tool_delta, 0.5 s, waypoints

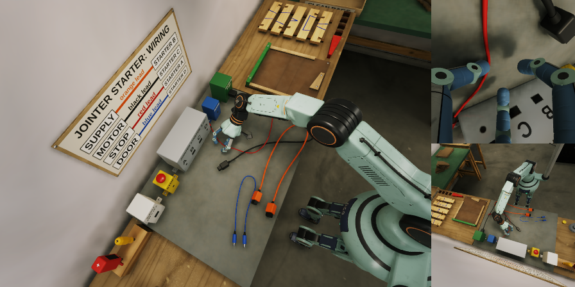R -69 879 392, -47 81 -35, -64 -59 -50, 42, tips 0 -28 146, 25 15 147, -25 15 147. Base. Camera 908, -10 91 41, 99 11 0

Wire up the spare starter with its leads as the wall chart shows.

R513552539500500500503t500496501i500500500m500500500 B500500500
